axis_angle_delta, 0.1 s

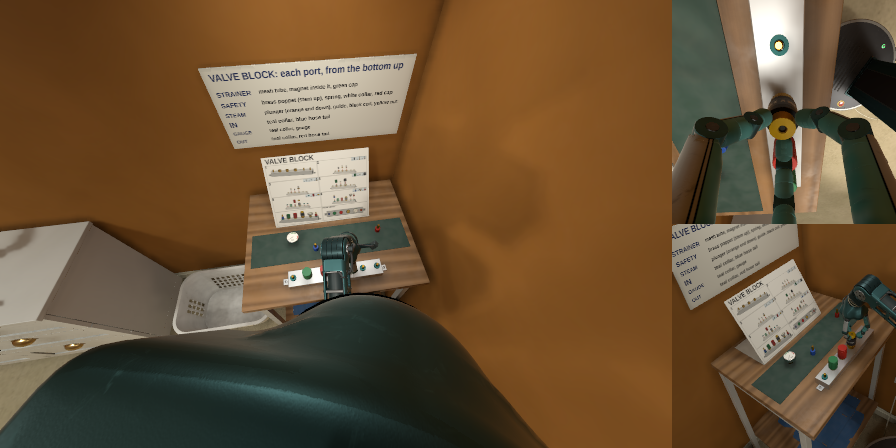R 399 102 105, -1 -1 -100, -100 7 1, 27, tips 0 -23 153, 19 11 152, -18 10 153. Base. Head 20 57. Camera 95 23 844, 51 18 -84, 34 -94 0

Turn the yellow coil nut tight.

position: 0.1 0.1 0.0; rotation: 0.06 -0.02 1.00 10.9; gripper: 2.1; thumb: 0.0 0.5 -0.3; index: -0.6 -0.3 -0.3; middle: 0.6 -0.3 -0.3
base: 0.0 0.0 0.0
